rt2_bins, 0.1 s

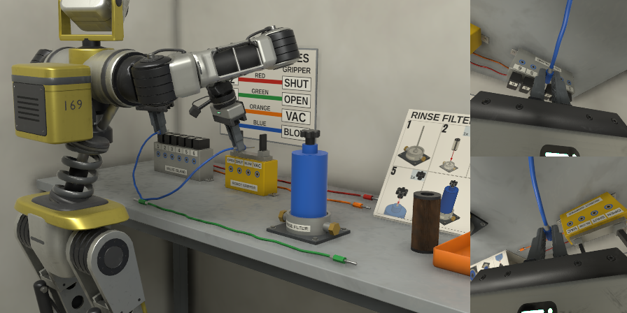R 452 -66 162, 32 -10 -94, 32 95 0, 13. L 459 279 169, 32 10 -94, -29 96 0, 13. Base. Camera -848 -1350 475, 70 69 -18, 71 -71 0

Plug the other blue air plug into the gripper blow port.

0 132 139 132 127 129 142 255 131 120 130 128 128 116 255 128 128 128
